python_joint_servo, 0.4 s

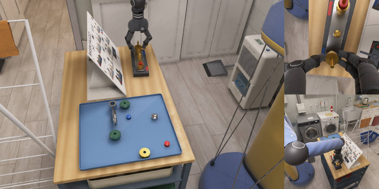R joints 54 87 -81 107 -65 -10 115, 493 -673 76, 0 0 -100, 99 -12 0, 42, tips 0 -32 176, 15 31 178, -15 33 178. Torso joints 912. Camera 881 475 837, -25 -68 -69, -94 34 0
arm.servo_j([0.948, 1.516, -1.416, 1.874, -1.132, -0.176, 2.006])
arm.gripper.move(0.042)
arm.move_thumb(0.000, -0.032, 0.176)
arm.move_index(0.015, 0.031, 0.178)
arm.move_middle(-0.015, 0.033, 0.178)
torso.move(0.912)

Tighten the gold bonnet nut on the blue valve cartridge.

arm.servo_j([0.928, 1.517, -1.396, 1.869, -1.130, -0.172, 1.232])
arm.gripper.move(0.045)
arm.move_thumb(0.000, -0.034, 0.177)
arm.move_index(0.015, 0.032, 0.178)
